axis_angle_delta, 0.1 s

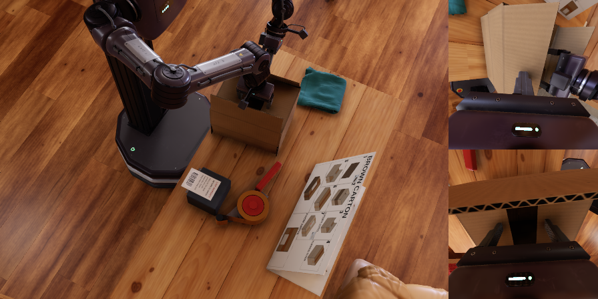R 468 -41 202, -3 13 -99, -99 -14 1, 91. L 457 53 260, 11 -57 -81, 15 -80 58, 0. Base. Camera 804 -821 1624, -21 36 -91, 86 51 0

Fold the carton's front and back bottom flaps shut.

right position: 0.0 0.0 -0.1; rotation: 0.99 -0.12 0.04 0.2
left position: -0.2 -0.5 -0.8; rotation: -0.99 0.11 -0.07 1.0; gripper: 0.1
base: 0.0 0.0 0.0
